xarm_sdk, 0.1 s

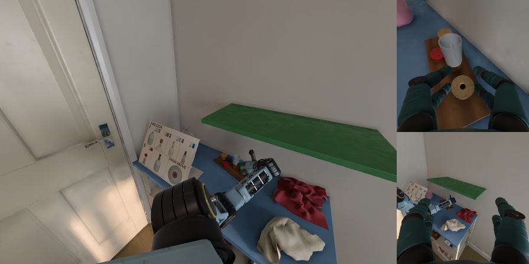R 373 -101 525, 30 95 -11, 95 -28 15, 112, tips 19 -66 131, 19 66 131, -19 66 131, -19 -66 131. L 456 639 55, -7 76 -64, 100 9 0, 37, tips 19 26 131, 19 -27 131, -19 -28 131, -19 28 131. Base. Head 79 28. Camera 70 90 622, 16 87 -47, 98 -19 0
right.set_servo_cartesian([373.3, -101.5, 524.7, 124.2, -79.2, 128.8])
right.set_gripper_position(850)
right.move_thumb(18.6, -65.8, 131.2)
right.move_index(18.6, 65.7, 131.2)
right.move_middle(-18.6, 65.7, 131.2)
right.move_ring(-18.6, -65.7, 131.2)
left.set_servo_cartesian([456.0, 638.7, 55.1, -179.9, -50.0, 94.8])
left.set_gripper_position(279)
left.move_thumb(18.6, 26.0, 130.9)
left.move_index(18.6, -26.8, 131.0)
left.move_middle(-18.6, -28.3, 131.2)
left.move_ring(-18.6, 28.3, 131.2)
base.move(0.0, 0.0, 0.0)
head.move(79.2, 28.2)

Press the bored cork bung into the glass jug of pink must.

right.set_servo_cartesian([373.4, -101.4, 524.7, 124.1, -79.2, 128.8])
left.set_servo_cartesian([456.5, 639.0, 55.9, -179.9, -50.0, 94.8])
left.set_gripper_position(0)
left.move_thumb(18.6, 7.2, 123.8)
left.move_index(18.6, 2.7, 118.9)
left.move_middle(-18.6, 2.9, 118.7)
left.move_ring(-18.6, -2.9, 118.7)
base.move(0.1, -0.1, 0.0)
